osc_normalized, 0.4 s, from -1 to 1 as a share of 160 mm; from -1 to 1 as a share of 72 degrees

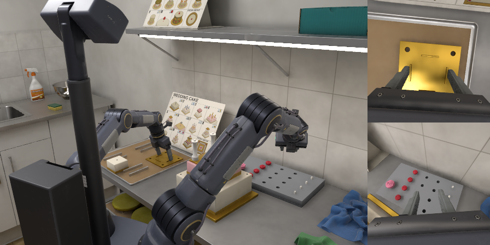R 674 -357 207, 71 19 -68, 25 -97 0, 41. L 732 271 26, 24 -8 -97, -32 -95 0, 86. Base. Camera -572 -590 749, 82 47 -33, 48 -87 -3

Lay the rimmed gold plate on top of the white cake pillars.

[0.000, 0.000, 0.000, 0.000, 0.000, 0.000, 0.25, -0.028, -0.049, 0.262, 0.000, 0.000, 0.000, -0.39, 0.000, 0.000, 0.000]
